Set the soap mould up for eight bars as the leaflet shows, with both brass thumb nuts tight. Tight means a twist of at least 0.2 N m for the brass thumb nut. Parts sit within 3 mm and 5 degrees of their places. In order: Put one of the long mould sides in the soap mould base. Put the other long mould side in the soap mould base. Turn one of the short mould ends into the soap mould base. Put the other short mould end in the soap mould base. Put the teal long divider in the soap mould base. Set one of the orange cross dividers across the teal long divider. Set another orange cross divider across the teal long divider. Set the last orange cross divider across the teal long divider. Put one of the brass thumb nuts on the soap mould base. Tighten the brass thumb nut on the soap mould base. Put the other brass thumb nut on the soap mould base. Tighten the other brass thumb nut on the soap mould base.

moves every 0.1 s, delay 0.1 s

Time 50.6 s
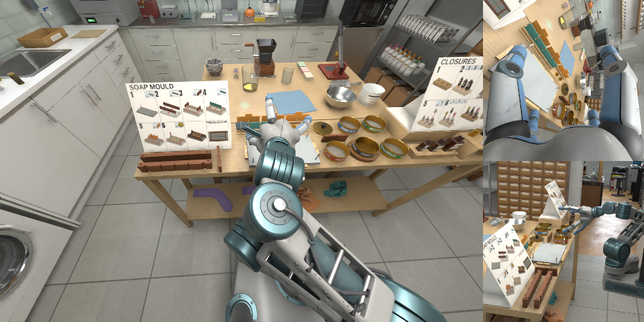C553 R526585348518543589592462500161t500407658i593500658m500593658r407500658e549575240

hold
B505500500
B518500500
B531500500
B535500500
B528500501
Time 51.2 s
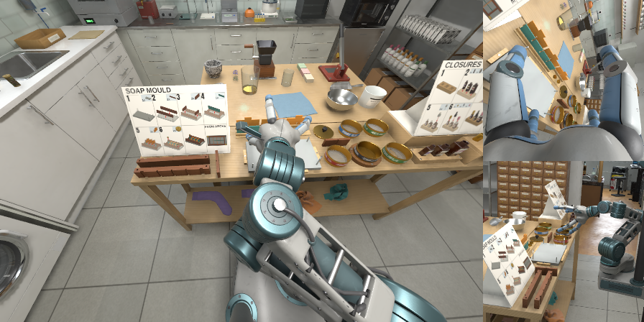C553 R526585347518543589592462500161t500407658i593500658m500593658r407500658e549575239

B513500501
hold
hold
hold
hold
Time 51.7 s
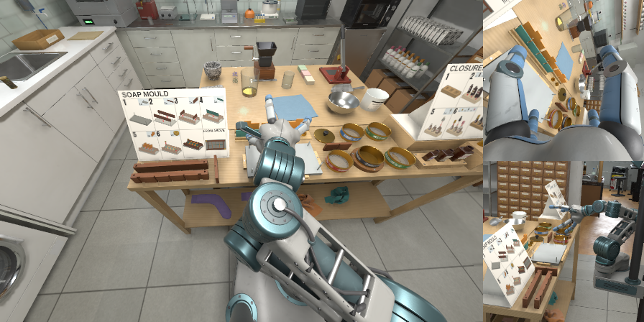C553 R526585348518543589592462500161t500407658i593500658m500593658r407500658e549575240

hold
R494501499496498498500t500506500i494500500m500494500r506500500
R487504499492495496500t500512500i488500500m500488500r512500500
R479506499488492493500
R473507499484489491500t500511499i489500499m500489499r511500499
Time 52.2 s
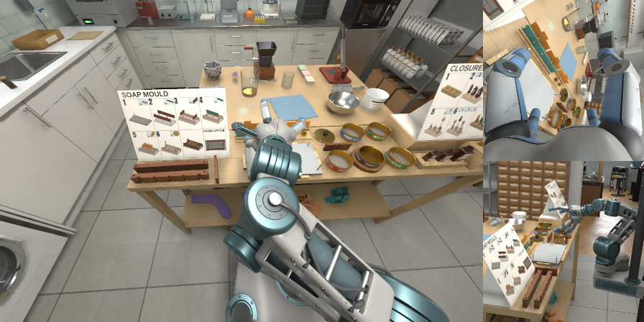C553 R521587347515551585590457510148t500417658i584500658m500584658r416500658e546571242

R469508499482487491500t500511500i489500500m500489500r511500500
R468509499482486492500t500512500i489500500m500489500r511500500
R469509499482485492500t500512500i488500500m500488500r512500500
R468509499482484493500t500512500i489500500m500489500r511500500
R468509499483483494500t500512500i489500500m500489500r511500500
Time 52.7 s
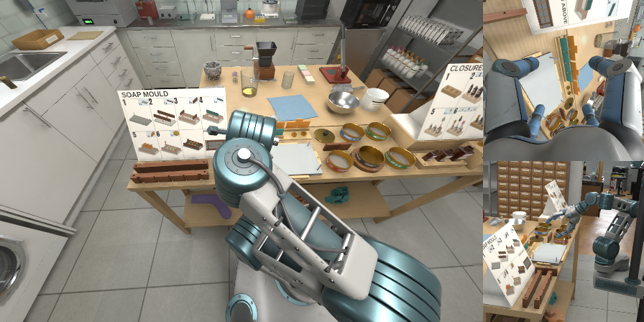C553 R504592346506574567574452547115t500434657i568500658m500568658r432500658e537559251

R469509499484482495500t500512500i489500500m500489500r511500500
R469509499484481496500t500512500i489500500m500489500r511500500
R468510499485480497500t500512500i489500500m500488500r512500500
R466511499486479497500t500512500i488500500m500488500r512500500
R463512498487477497500t500512500i488500500m500488500r512500500
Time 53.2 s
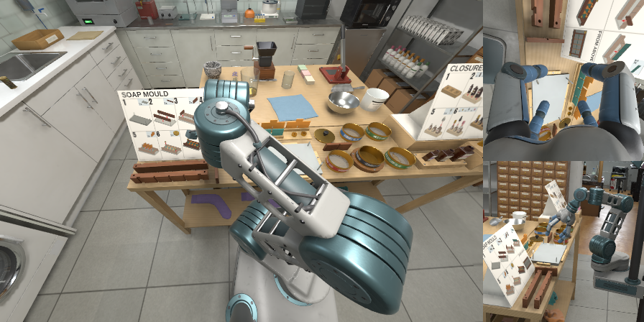C553 R486598344494590543548465580081t500452658i553500658m500552658r448500658e531552264

R459514498490474497500t500511500i488500500m500488500r512500500
R455517497492471496500t500505500i488500500m500488500r512500500
R450519496495469495500t500503500i494500500m500494500r506500500
R446521496498467494500m500498500r502500500
R444522495501467494500t500505499i494500498m500494498r506500498
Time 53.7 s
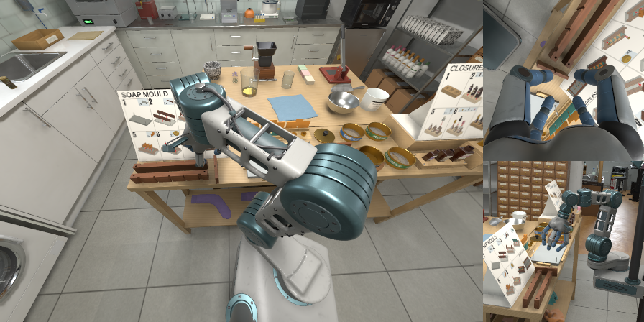C553 R461607342487596526496474596058t500462658i539500658m500539658r461500658e524547279

R444523495503467493500t500501500i498500500m500498500r502500500
R443523495504467493500i498500500m500498500r502500500
R444524496504467493500
R447524496504468493500
R453524496504472494500
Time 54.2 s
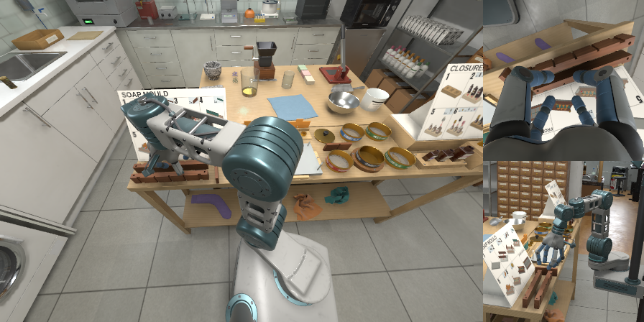C553 R432620339487597523439475575055t500464658i537500658m500537658r463500658e502547289

R469522497503482497500
R487518499502492500500
R498510500
R500504500
hold
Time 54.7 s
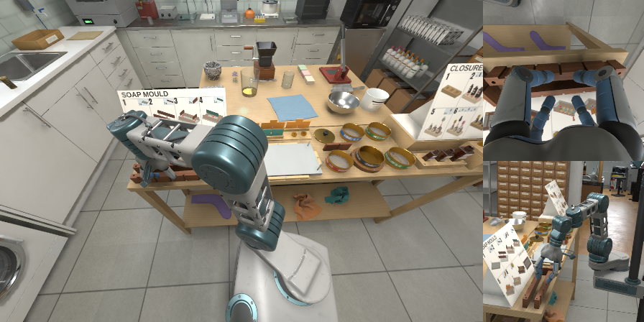C553 R424628338487596523427475563055t500463658i537500658m500537658r463500658e495549291

hold
R500500501
hold
hold
hold
R501507499
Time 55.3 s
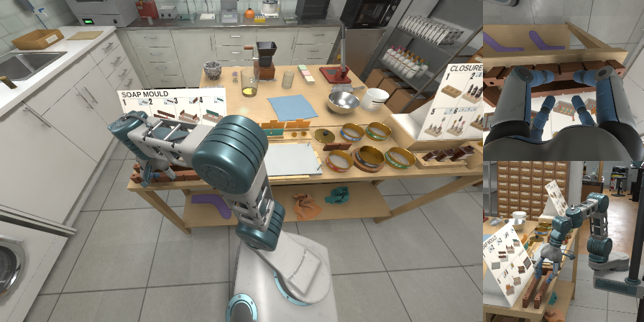C553 R424628339486596523427474564055t500463658i537500658m500537658r463500658e495549292

R502515499
R501518499
R501516499
R501515499
R501513500
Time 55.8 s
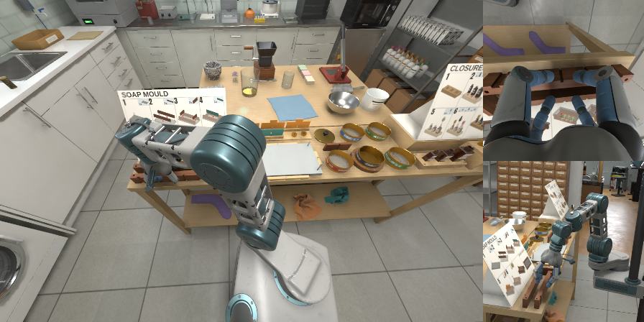C553 R425635338486596523427474563055t500463658i537500658m500537658r463500658e494549293

R500512500
R500510500
R500506500
hold
hold
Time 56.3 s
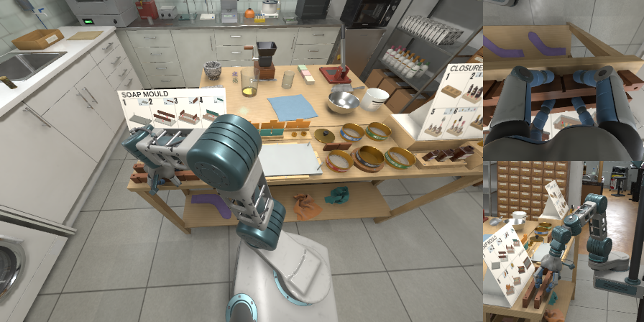C553 R425640338486596523427474564055t500463658i537500658m500537658r463500658e493550293

R500500500t500505500i495500500m500495500r505500500
hold
Rt500505500i495500500m500495500r505500500
Rt500505500i495500500m500495500r505500500
Rt500505500i495500500m500495500r505500500
Rt500505500i495500500m500495500r505500500
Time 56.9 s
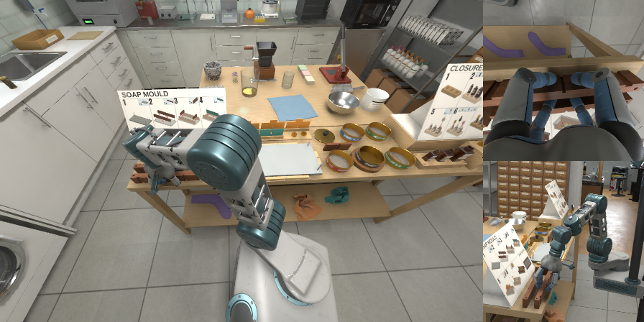C553 R425641338486596523427474564040t500471658i530500658m500530658r470500658e492550293

Rt500505500i495500500m500495500r505500500
Rt500500499i494500500m500499500r501500500
Rt500509496i488500495m500487495r513500495
Rt500517491i476500487m500475487r525500487
R500499500t500523488i467500479m500465479r535500479
R501490500i469500481m500467481r533500481
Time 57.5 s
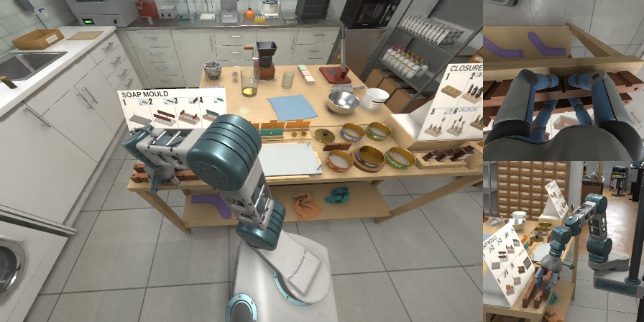C553 R425641338486596523427474564031t500475656i525500657m500525657r475500657e493550293

R500480500t500520490m500469482r531500482
R501473500
R503470501m500469482
R512469504
R522469508
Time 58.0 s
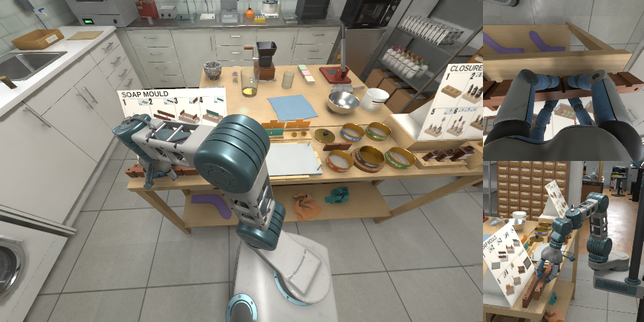C553 R427627339486596523427474563031t500476656i524500657m500525656r475500656e498548291

R538477514501500500500
R551486518
R557491520
R558491520501500500500
R557492520
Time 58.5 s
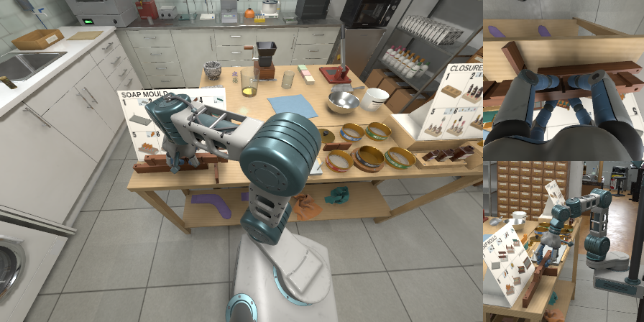C553 R452619348485596525427473563031t500476656i524500657m500525656r475500656e518546289

R557492520
R558492521500501499500
R558493520
R557494520499500499500
R557494521498500499500
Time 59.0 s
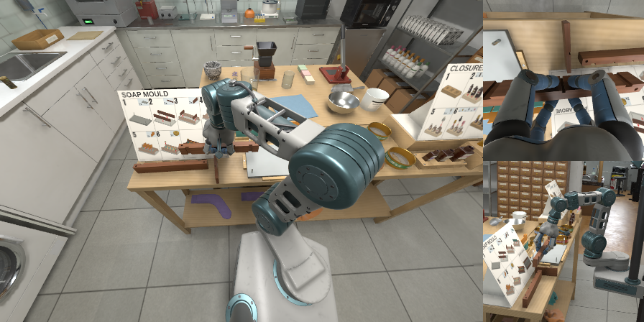C553 R482616360486596525427473563031t500476656i524500657m500525656r475500656e534547286

R558495521497500500500
R558495520496500500500
R558496521496500499500
R558497521496500499500
R558497521496500500500
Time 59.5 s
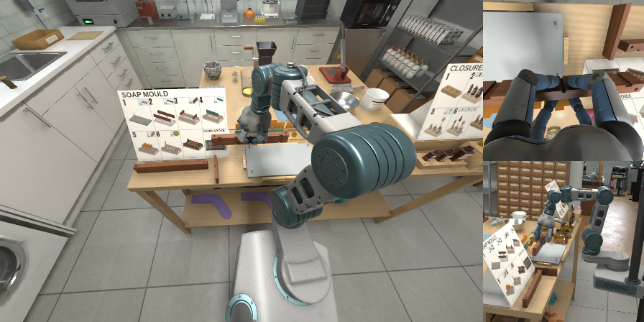C553 R513614371487597519426478564031t500476656i524500657m500525656r475500656e543547290

R558497521495500500500
R557498521495500499500
R553499520496500499500
R539505514497500500500
R524512508t500519491
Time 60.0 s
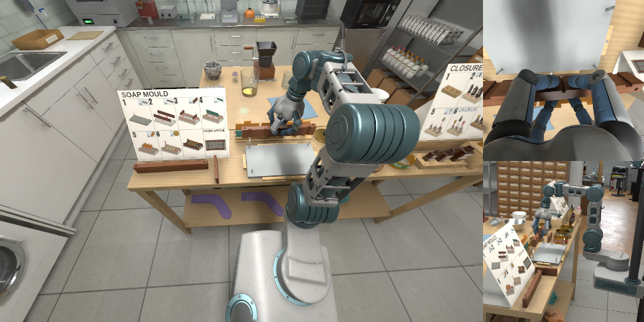C553 R540614381487599510426483565031t500476656i524500657m500525656r475500656e551546303

R510514504
R503511501
R500506500
R499502499
hold
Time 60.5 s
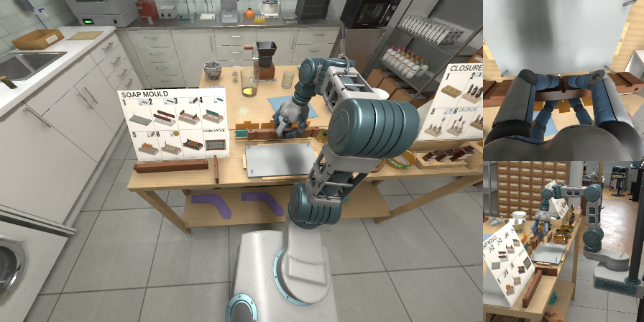C553 R543619382487599510426483565031t500476656i524500657m500525656r475500656e552546304

hold
hold
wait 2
R500501500501501500500
R500502500502501500500
R500502499502500500500
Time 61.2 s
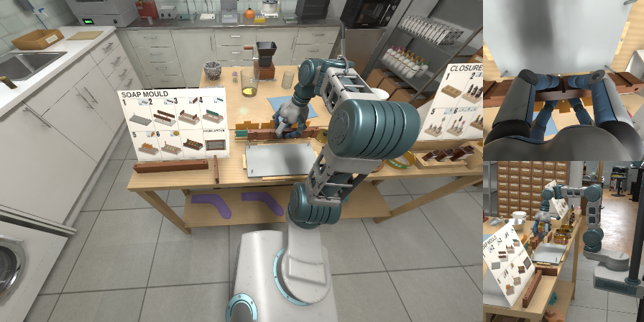C553 R543620382487598512427482566031t500476656i524500657m500525656r475500656e552546303

R500502499502500500500
R500503500502501500500
R500506499502500500500
R500509499501500500500
R500511499
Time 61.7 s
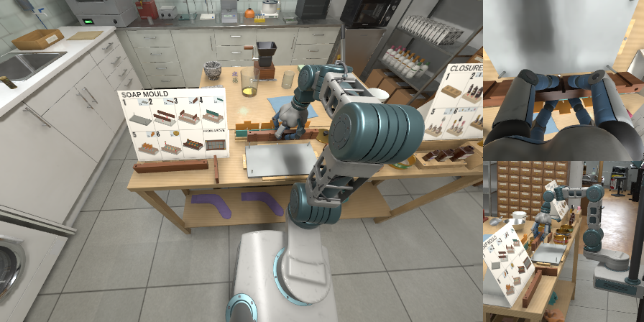C553 R543623381487598515427480565031t500476656i524500657m500525656r475500656e551546301

R499510500t500518492i469500481m499469482
R499507500m499469482
R500503500m499469482
R500501500m499469481
Rm499469481
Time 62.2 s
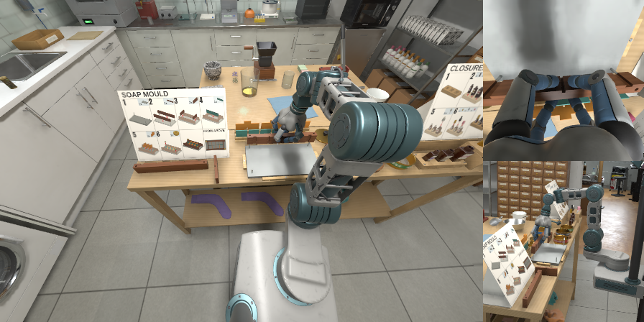C553 R543626382487598515427480566031t500476656i524500657m500525656r475500656e551546302

R500500500m499469482
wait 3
R500503500m499469482r531500481
R500507500500500499500m499469482
R500508500m499469482
R500508500m499469482r531500482
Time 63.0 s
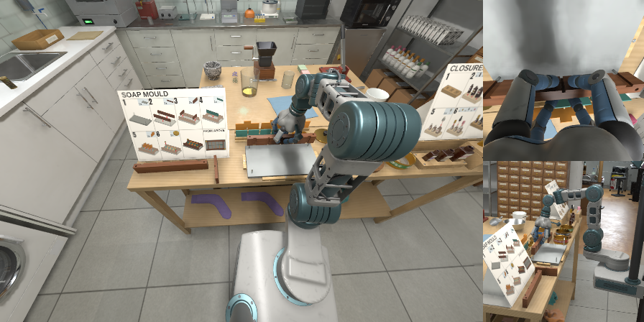C553 R543629382488598515427481565030t500476656i524500657m500525656r475500656e551546303

R500512500m499469482
R500516500m499469482
R500514500m499469482
R501509500m499469482
R501505500m499469482
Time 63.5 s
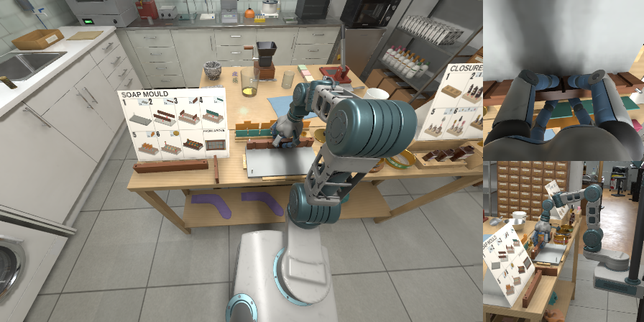C553 R543636382488598515427481565030t500476656i524500657m500525656r475500656e551546305

R500502500m499469482
Rm499469482
Rm499469482
Rm499469482
Rm498469482
Rm498469482
Rm498469482
Ri469500480m498469482
Rm498469482
R500502500t500514494i475500487m499476488r524500488
Rt500505498i491500496m500492496r509500496
Rt500499500i501500500m500501500r499500500
Rt500497500i503500500m500503500r497500500
Rt500495500i505500500m500505500r495500500
Rt500486500i514500500m500513500r487500500
Rt500485500i515500500m500514500r486500500
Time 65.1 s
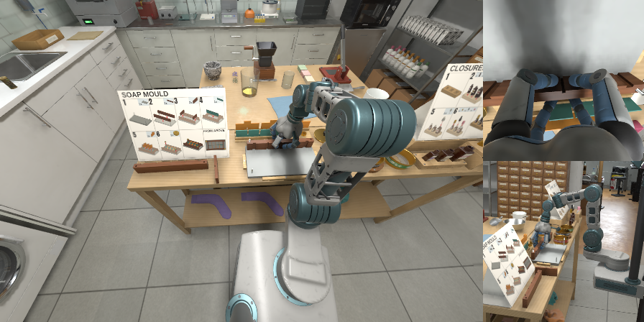C553 R543636382488598515427481565039t500471656i529500657m500529657r471500657e551546305

Rt500490501i511500501m500509501r491500501
Rt500498501i504500501m500503501
Ri499500501
Rr501500500
Ri499500500
R500498500
R499489500
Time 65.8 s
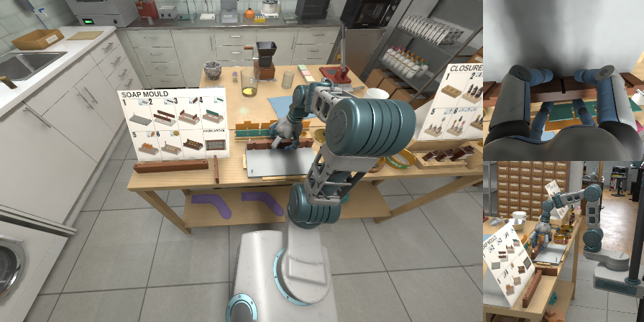C553 R543636382488598515427481566060t500461657i539500658m500540658r460500657e551546305

R495480499
R479480495501500501500
R460485490501500502500
R448489488502499502500e482500484
R444492487502499502500
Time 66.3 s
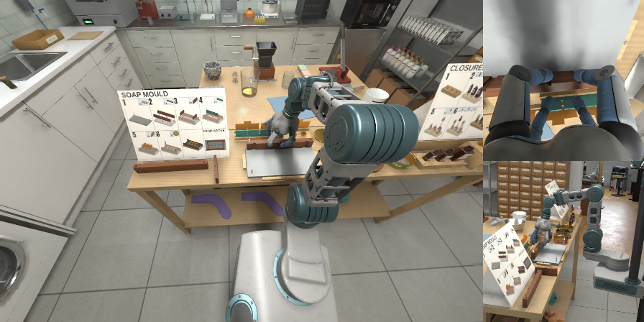C553 R531628379486598516427479565060t500461657i539500658m500540658r460500657e546546298

R443494487502500503500
R442495486502500503500
R442495487502499503500
R442495487502499503500
R443496487
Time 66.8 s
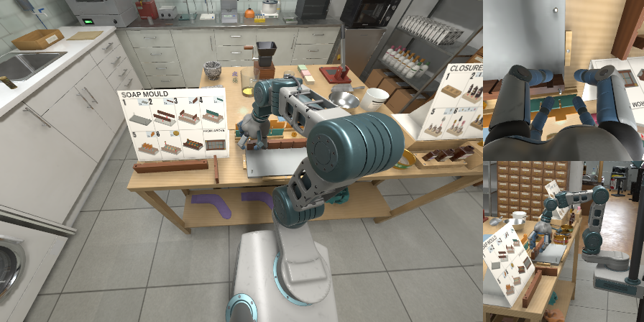C553 R501625372482596520428473564060t500461657i539500658m500540658r460500657e538546294

R443496486500500502500
R442497487499499502500
R443498487499499502500
R443499487499499502500
R442499487498499502500
